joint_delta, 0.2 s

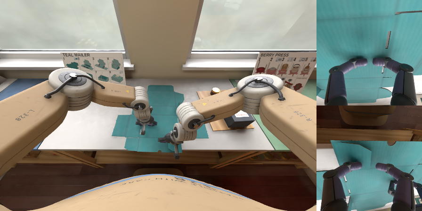R joints 79 6 -113 108 -62 -30 98, 297 -57 813, 17 16 -97, 0 99 17, 30, tips 0 -24 130, 0 22 130. L joints 83 -4 -119 75 -58 -12 78, 410 70 796, 19 0 -98, 3 100 0, 10, tips 0 15 124, 0 -11 124. Torso joints 539. Base. Head 0 52. Camera 93 0 1402, 62 0 -79, 0 -100 0

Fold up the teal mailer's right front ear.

R498501499501504497498501t500499501i500500500 L489498493492511496495513t500505506i500493506 B500500500 E501500
